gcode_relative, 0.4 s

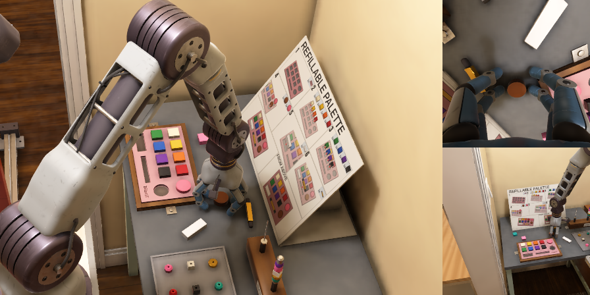R 684 262 18, 1 0 -100, -90 44 -1, 44, tips 19 -30 147, 18 30 146, -18 30 147, -18 -30 147. Base. Camera 373 -773 1401, 19 65 -74, 98 -21 6

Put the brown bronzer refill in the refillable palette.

G91 G1 X-0.1 Y0.6 Z-0.3 A0.0 B0.0 C0.0 S35.0
M100 (thumb) 0.0 5.1 0.0
M100 (index) 0.0 -4.5 0.1
M100 (middle) 0.0 -5.5 -0.1
M100 (ring) 0.0 5.0 -0.1
